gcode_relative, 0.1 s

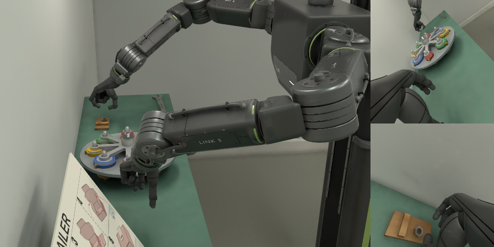R 608 -340 830, 0 0 -100, 92 -39 0, 16, tips 14 20 91, 14 59 91, 5 37 62, -9 34 55, -18 33 50. L 507 281 878, 0 0 -100, -34 94 0, 62, tips 13 -2 105, 20 -77 106, 5 -77 105, -9 -34 55, -18 -33 50. Base. Camera 539 1175 1419, -12 -91 -39, -99 13 1

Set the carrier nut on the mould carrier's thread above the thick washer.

T1 G91 G1 X1.1 Y0.2 Z-7.7
T2 G91 G1 X0.0 Y0.0 Z0.0 A0.0 B0.0 C0.0 S62.5
